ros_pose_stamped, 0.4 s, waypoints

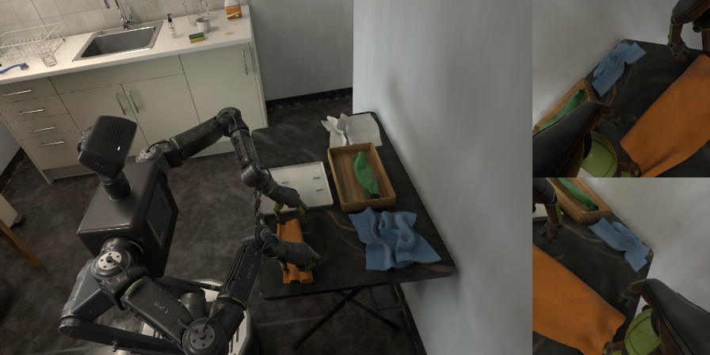R 507 -103 53, 0 -1 -100, 98 17 0, 64, tips 15 7 124, 23 86 125, 6 86 125, -10 40 66, -21 39 60. L 490 101 50, 0 1 -100, -99 12 0, 60, tips 15 -9 124, 24 -84 125, 6 -85 125, -10 -40 66, -21 -39 60. Base. Camera 546 -771 1029, -10 74 -66, 99 0 -15
right_pose: {position: {x: 0.5066, y: -0.1028, z: 0.0525}, orientation: {x: 0.643, y: 0.766, z: -0.003, w: 0.002}}
right_gripper: {position: 0.0643}
right_thumb: {thumb_x: 0.0153, thumb_y: 0.0068, thumb_z: 0.1240}
right_index: {index_x: 0.0234, index_y: 0.0860, index_z: 0.1255}
right_middle: {middle_x: 0.0063, middle_y: 0.0862, middle_z: 0.1250}
right_ring: {ring_x: -0.0098, ring_y: 0.0404, ring_z: 0.0656}
right_little: {little_x: -0.0215, little_y: 0.0389, little_z: 0.0596}
left_pose: {position: {x: 0.4896, y: 0.1007, z: 0.0504}, orientation: {x: -0.664, y: 0.748, z: 0.003, w: 0.001}}
left_gripper: {position: 0.0603}
left_thumb: {thumb_x: 0.0146, thumb_y: -0.0091, thumb_z: 0.1244}
left_index: {index_x: 0.0236, index_y: -0.0843, index_z: 0.1254}
left_middle: {middle_x: 0.0061, middle_y: -0.0846, middle_z: 0.1251}
left_ring: {ring_x: -0.0102, ring_y: -0.0400, ring_z: 0.0661}
left_little: {little_x: -0.0211, little_y: -0.0394, little_z: 0.0597}
base: {forward: 0.0000, left: 0.0000, turn_left: 0.000}

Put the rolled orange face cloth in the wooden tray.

right_pose: {position: {x: 0.5111, y: -0.1028, z: 0.0159}, orientation: {x: 0.644, y: 0.765, z: -0.001, w: 0.001}}
right_thumb: {thumb_x: 0.0154, thumb_y: 0.0069, thumb_z: 0.1240}
right_index: {index_x: 0.0233, index_y: 0.0852, index_z: 0.1252}
right_middle: {middle_x: 0.0063, middle_y: 0.0865, middle_z: 0.1250}
right_ring: {ring_x: -0.0098, ring_y: 0.0405, ring_z: 0.0652}
right_little: {little_x: -0.0209, little_y: 0.0393, little_z: 0.0595}
left_pose: {position: {x: 0.4923, y: 0.0998, z: 0.0162}, orientation: {x: -0.664, y: 0.748, z: 0.003, w: 0.001}}
left_gripper: {position: 0.0600}
left_thumb: {thumb_x: 0.0147, thumb_y: -0.0096, thumb_z: 0.1244}
left_index: {index_x: 0.0236, index_y: -0.0840, index_z: 0.1254}
left_middle: {middle_x: 0.0061, middle_y: -0.0841, middle_z: 0.1250}
left_ring: {ring_x: -0.0103, ring_y: -0.0398, ring_z: 0.0660}
left_little: {little_x: -0.0207, little_y: -0.0394, little_z: 0.0598}
